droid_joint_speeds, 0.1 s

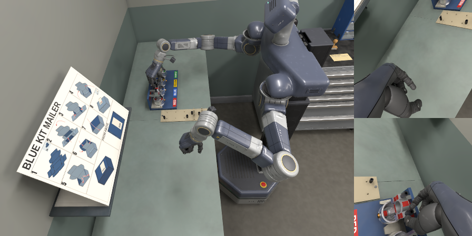R joints 32 77 -65 61 80 -70 -24, 645 -159 157, 0 0 -100, 69 72 0, 7, tips 16 31 124, 15 62 125, 7 45 72, -9 41 65, -21 40 57. L joints 78 87 -63 96 92 -96 -7, 419 372 241, -24 11 -96, -88 40 26, 12, tips 15 -27 124, 15 -65 125, 7 -43 74, -10 -40 66, -22 -39 60. Torso joints 592. Base. Camera 410 880 1074, 8 -64 -77, -100 -2 -9

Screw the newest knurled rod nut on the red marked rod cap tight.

[0.00, 0.00, 0.00, 0.00, 0.00, 0.00, 0.00, 0.94, -0.045, 0.022, 0.001, 0.042, -0.018, 0.001, 0.000, 0.000, 0.000, 0.000, 0.000, 0.000, 0.000, 0.000, 0.000, 0.00, 0.00, 0.00, 0.00, 0.00, 0.00, 0.00, 0.88, 0.000, 0.000, 0.000, 0.000, 0.000, 0.000, 0.000, 0.000, 0.000, 0.000, 0.000, 0.000, 0.000, 0.000, 0.000, 0.000, 0.000, 0.000, 0.00]
